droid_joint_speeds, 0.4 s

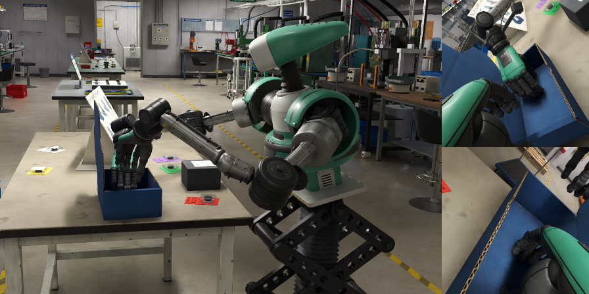R joints 81 33 -64 82 95 -72 -49, 569 -50 17, 4 0 -100, 1 100 0, 49, tips 15 17 124, 20 81 125, 4 80 125, -13 81 121, -28 83 109. L joints 73 42 -41 97 91 -77 -41, 567 111 127, 18 -11 -98, -15 98 -14, 52, tips 15 -13 124, 21 -80 125, 4 -80 125, -12 -80 121, -27 -84 111. Torso joints 155. Base. Camera 705 1524 494, -25 -95 -20, -97 25 3

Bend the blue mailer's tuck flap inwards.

[-0.01, 0.00, 0.00, -0.01, 0.00, 0.01, -0.01, 0.48, 0.000, 0.000, 0.000, 0.000, 0.000, 0.000, 0.000, 0.000, 0.000, 0.000, 0.000, 0.000, 0.000, 0.000, 0.000, 0.11, 0.11, -0.08, 0.26, -0.21, -0.01, 0.87, 0.46, 0.000, 0.000, 0.000, 0.000, 0.000, 0.000, 0.000, 0.000, 0.000, 0.000, -0.003, 0.000, 0.000, 0.005, 0.001, 0.003, 0.000, 0.000, 0.000]
